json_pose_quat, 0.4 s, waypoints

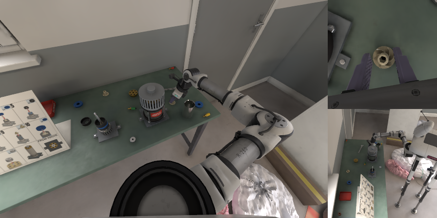R 785 -64 32, 18 35 -92, 88 -47 0, 35. Base. Camera 246 -1 595, 63 -1 -78, -2 -100 0
{"arm": {"position": [0.785, -0.064, 0.032], "rotation": [0.103, -0.840, -0.504, -0.172], "gripper": 0.035}, "base": [0.000, 0.000, 0.000]}

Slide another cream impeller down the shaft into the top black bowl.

{"arm": {"position": [0.785, -0.064, 0.028], "rotation": [0.104, -0.837, -0.510, -0.171], "gripper": 0.000}}
